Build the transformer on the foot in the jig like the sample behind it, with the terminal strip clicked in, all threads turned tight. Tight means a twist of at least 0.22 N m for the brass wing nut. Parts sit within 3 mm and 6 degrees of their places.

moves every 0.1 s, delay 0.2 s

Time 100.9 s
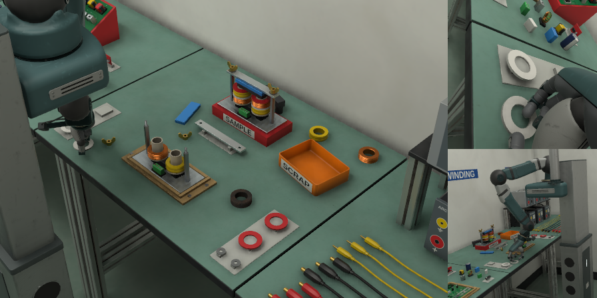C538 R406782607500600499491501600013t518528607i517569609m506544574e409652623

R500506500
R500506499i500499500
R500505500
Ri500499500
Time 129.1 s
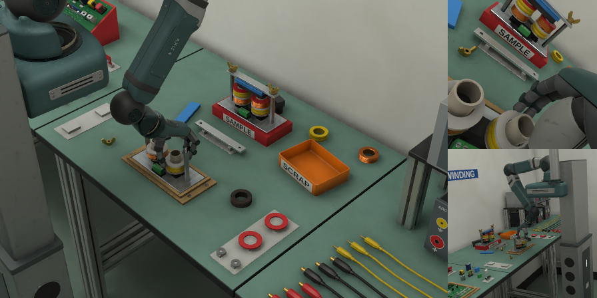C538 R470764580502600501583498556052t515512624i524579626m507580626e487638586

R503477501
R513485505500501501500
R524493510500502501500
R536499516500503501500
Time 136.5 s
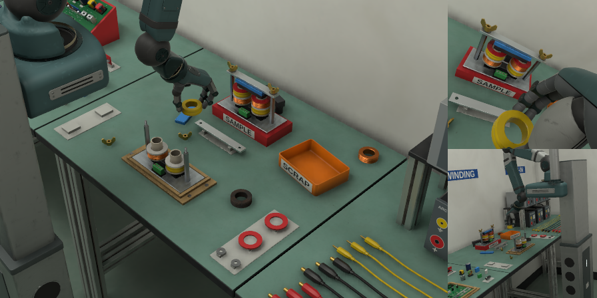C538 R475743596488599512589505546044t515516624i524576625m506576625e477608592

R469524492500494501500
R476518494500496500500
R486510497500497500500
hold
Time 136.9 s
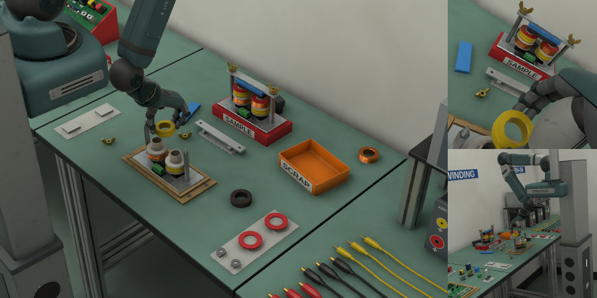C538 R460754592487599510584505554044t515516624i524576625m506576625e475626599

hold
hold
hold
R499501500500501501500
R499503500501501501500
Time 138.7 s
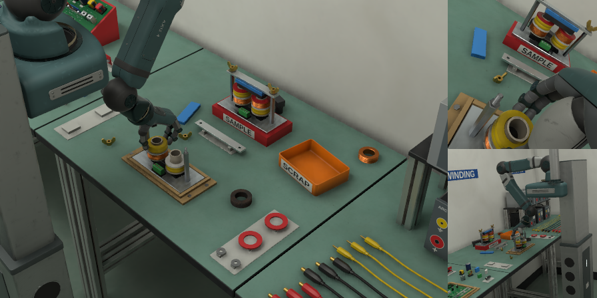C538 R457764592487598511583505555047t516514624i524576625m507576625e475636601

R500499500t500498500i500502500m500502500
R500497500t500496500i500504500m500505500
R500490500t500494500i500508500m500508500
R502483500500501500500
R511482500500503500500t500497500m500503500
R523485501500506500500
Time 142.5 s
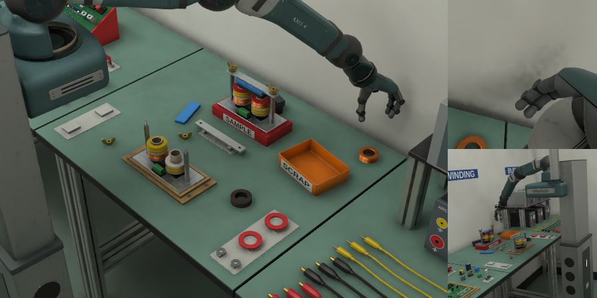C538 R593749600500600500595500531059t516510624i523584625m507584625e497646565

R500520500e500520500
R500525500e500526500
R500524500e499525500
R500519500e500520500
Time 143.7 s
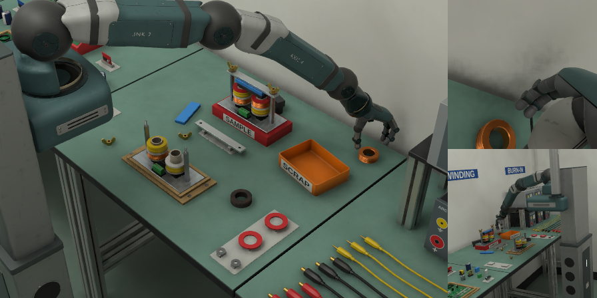C538 R593771600500600500595500531059t516510624i523584625m507584625e497669565

hold
hold
R500501500
R500502500
R499507500
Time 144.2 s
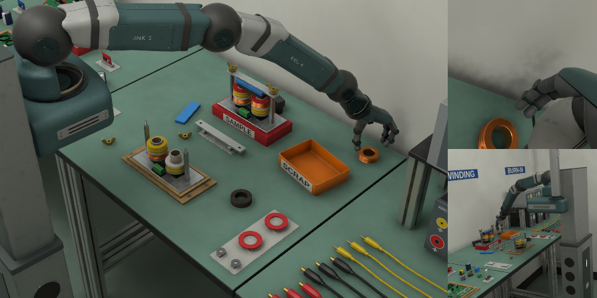C538 R593771600500600500595500531059t516510624i523584625m507584625e497670565

R497514500
R497518500
R499517500
R500510500
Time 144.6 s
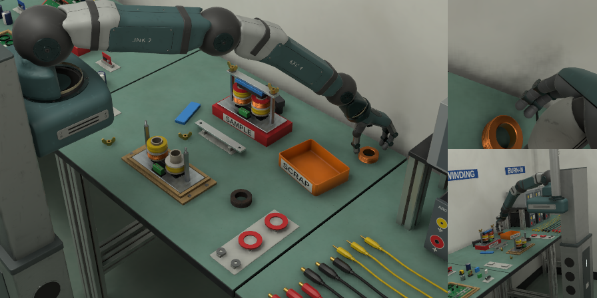C538 R592775600500600500595500531059t516510624i523584625m507584625e496675565

R500504500
hold
hold
Rt499505500i500495500m500495500
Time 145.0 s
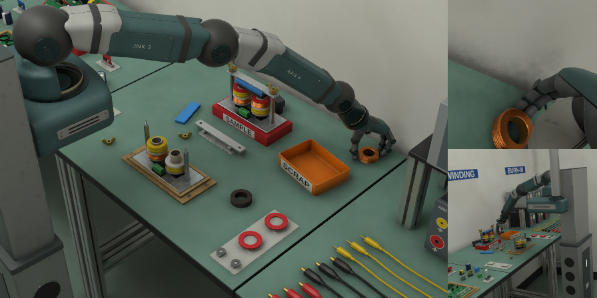C538 R592779600500600500595500531059t516510624i523584625m507584625e495678565

hold
Rt500505500i500495500m500495500
Rt500504500i500495500m500495500
Rt500504500i500495500m500495500
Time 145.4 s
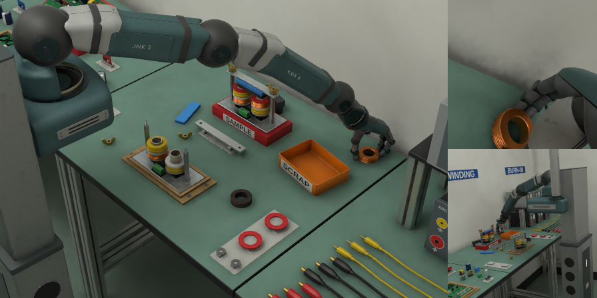C538 R592779600500600500595500531050t515514624i523579625m507579625e495678565

Rt500499500i500495500m500495500
Rt500505499i500498499m500498499
Rt501514498i500495499m500495498
Rt502522496i499493498m499493497
R500497500i499492499m499492498
R500494500t502520497i499490499m499490498
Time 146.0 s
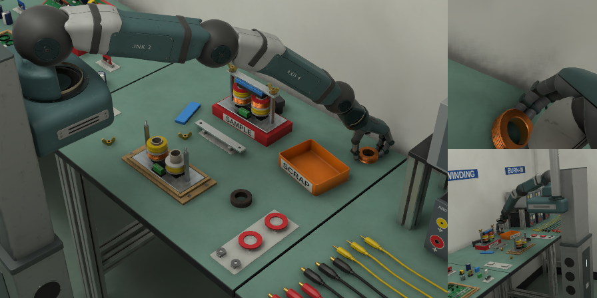C538 R592779600500600500595500531045t515516624i524576625m507576625e495678565

Ri499489499m500490498
Rt501519497
R500498500
hold
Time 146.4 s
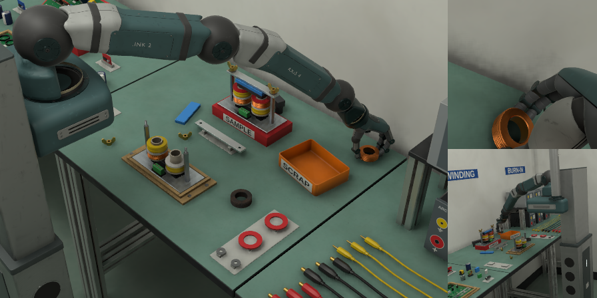C538 R592778600500600500595500531044t516517624i524576626m506576625e496676565

hold
R500500500
R500497500
R500490500e501490500
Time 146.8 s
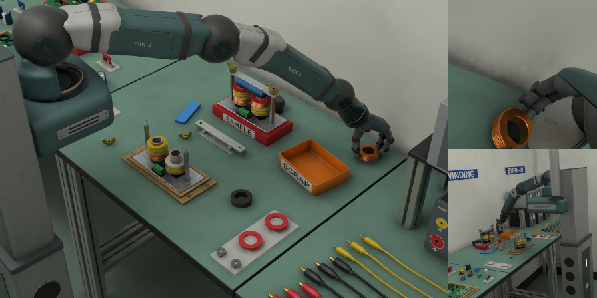C538 R592778600500600500595500531044t515517624i524576626m506576625e496676565

R500482500e500483500
R500477500e500478500
R500473500e501471500
R500475500e501473500
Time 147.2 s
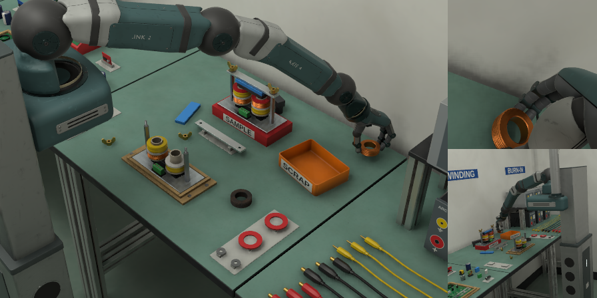C538 R592771600500600500595500531044t515517624i524576626m506576625e496669565

R500478500e500478500
R499480500e500480500
R500478500e500478500
R500479500t500520496e500479500
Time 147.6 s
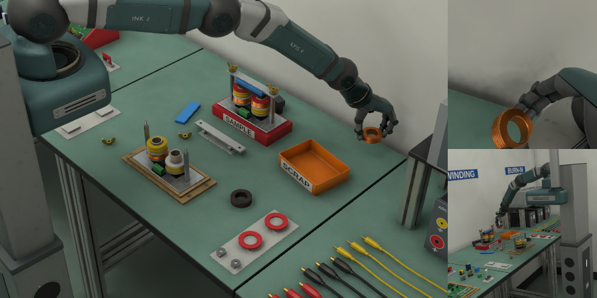C538 R592761600500600500595500531044t515517624i524576626m506576625e496659565

R499481500e500481500
R499480500e500480500
R500478500e500479500
R500481500e499483500
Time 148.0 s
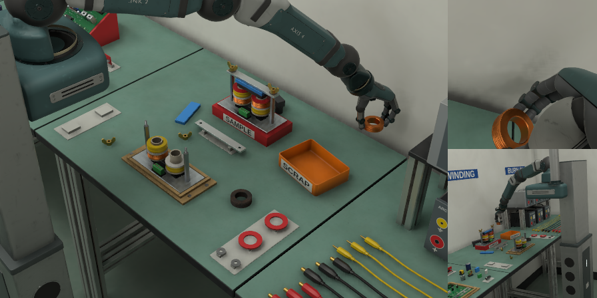C538 R592752600500600500595500531044t515517624i524576626m506576625e496650565

R500487500e499490499
hold
hold
hold
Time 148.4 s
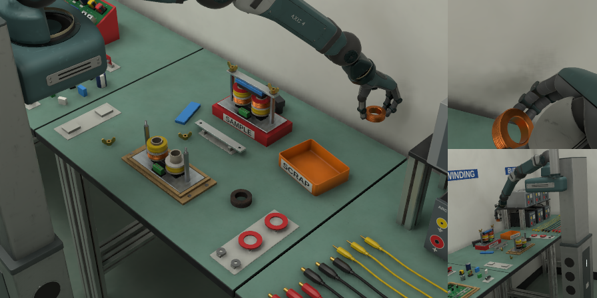C538 R592747600500600500595500531044t514517624i524576626m506576625e496645565

hold
hold
R487495498
R473492496
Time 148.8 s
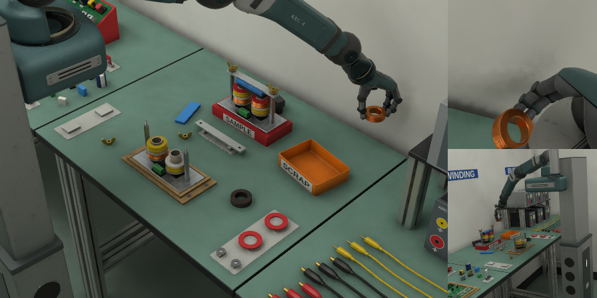C538 R592747600500600500595500531044t514517624i524576626m506576625e496645565

R464488494500499500500
R460488494
R456487494500499501500
R453487493500499501500
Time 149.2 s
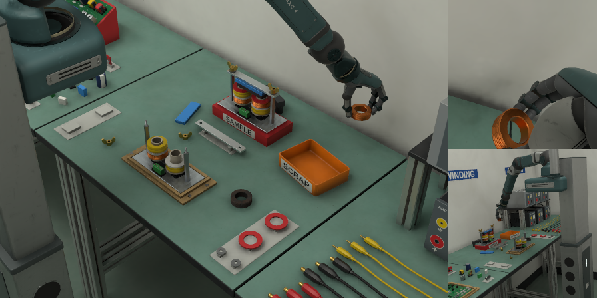C538 R578743598501600500595499532044t514517624i524576626m506576625e497624566

R454487493
R456489494500498501500
R456495495
R454500494500498501500
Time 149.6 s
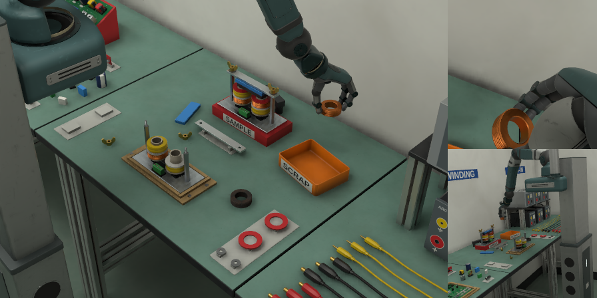C538 R559738594501600501594499534044t514517624i524576626m506576625e494607567

R450502493500498501500
R447502492500497501500
R446503492500497501500
R447504493500497501500
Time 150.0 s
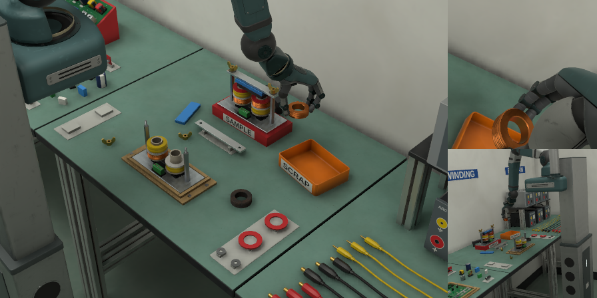C538 R538738591500600500593500536044t514517624i524576626m506576625e491600568

R447505493500497501500
R447504493500497500500
R446504492500496500500
R446505492500496501500
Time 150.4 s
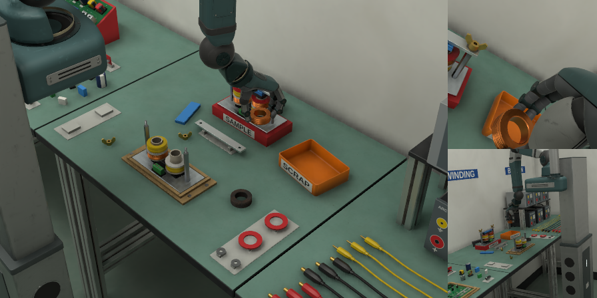C538 R515740587501600500591499540044t514517624i524576626m506576625e489599571

R446506493500496501500
R447506493500495501500
R447507493500494500500
R448508493500494500500
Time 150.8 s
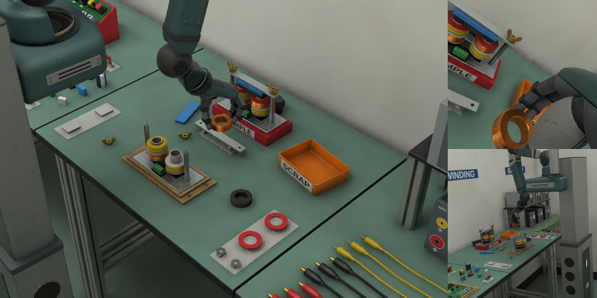C538 R492742583500600500589500546044t514517624i524576626m506576625e489604577

R454509494500494501500t502520496
R463510496500495501500
R477515497500496501500
R490519499500498500500
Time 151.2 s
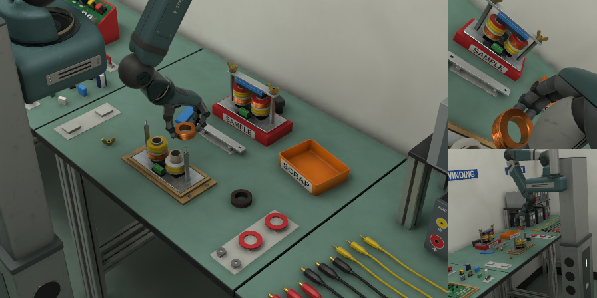C538 R473746580500600500584500554044t515517624i524576626m506576625e487616584

R497522500
R500522500
R500514500
hold
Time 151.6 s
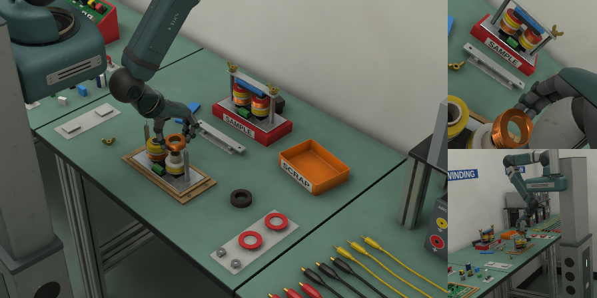C538 R470755579500600500583500555044t515517624i524576626m506576625e487627586

hold
hold
R500501500
R500504500
R499505500
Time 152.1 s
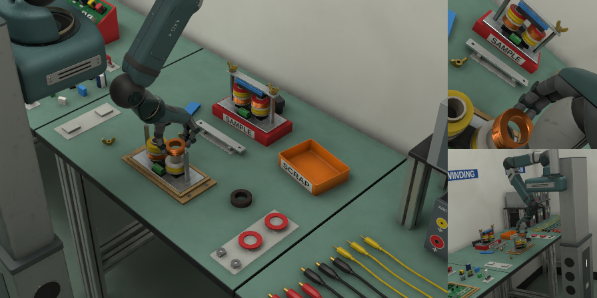C538 R470756579500600500583500555044t515517624i524576626m506576625e487629586

R499505500
R500507500
R500509500
R500512500500501501500
